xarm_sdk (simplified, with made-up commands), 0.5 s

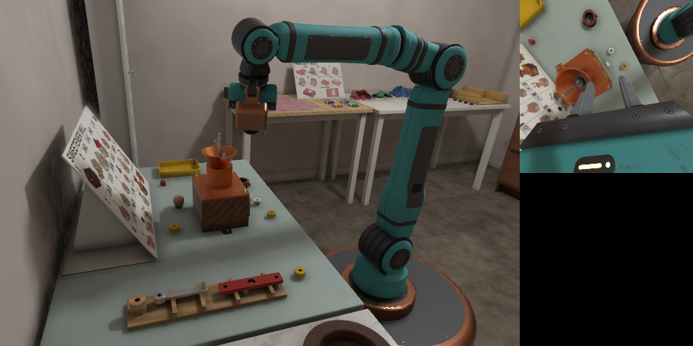R 531 -109 247, -12 -21 -97, -86 51 0, 44. Base. Camera 957 650 506, -47 -79 -39, -87 50 4
arm.set_servo_cartesian([530.8, -109.4, 247.3, -179.8, -13.8, -120.5])
arm.set_gripper_position(339)
base.move(0.0, 0.0, 0.0)

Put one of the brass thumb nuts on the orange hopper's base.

arm.set_servo_cartesian([486.0, -81.6, 111.7, -180.1, -22.9, -103.5])
